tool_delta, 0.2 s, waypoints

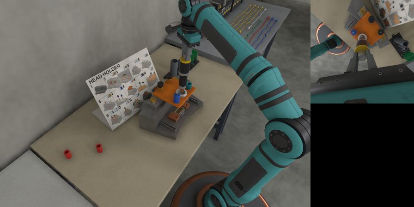R 139 542 819, 0 100 0, -41 0 91, 23. Base. Camera 949, 0 72 70, 100 -1 0

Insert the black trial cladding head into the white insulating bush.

R501500520500500500477 B500500500
